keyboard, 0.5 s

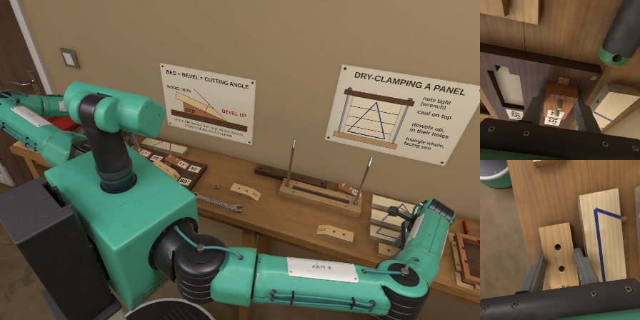R 534 866 619, -20 98 8, 36 0 93, 43. L -461 845 1133, 39 91 -16, 36 0 93, 43. Base. Camera 885, 1 62 78, 100 -2 0

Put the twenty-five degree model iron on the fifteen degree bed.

R> x10 L> r18 x10
